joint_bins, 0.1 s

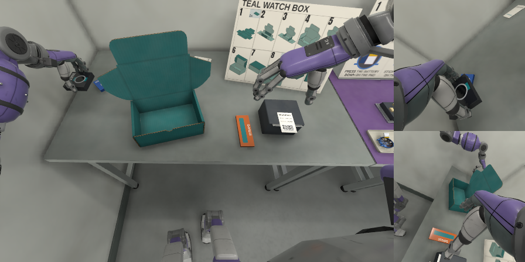R joints 40 71 -15 124 102 -80 -32, 342 -237 1092, -2 -3 -100, 29 96 -3, 96, tips 15 -12 123, 21 105 125, 4 107 126, -12 107 122. L joints 53 41 -19 76 46 -69 -8, 587 364 979, 2 7 -100, -98 20 0, 70, tips 16 -4 125, 21 -89 125, 4 -89 125, -12 -89 122. Torso joints 510. Base. Head -6 60. Camera 100 -7 1388, 50 -5 -87, -10 -99 0

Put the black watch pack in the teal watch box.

128 128 128 129 128 128 129 255 128 128 128 128 128 128 128 128 128 128 128 128 128 128 128 128 128 128 128 148 128 128 128 128 128 128 128 128 128 128 128 128 128 116 123 131 128 128
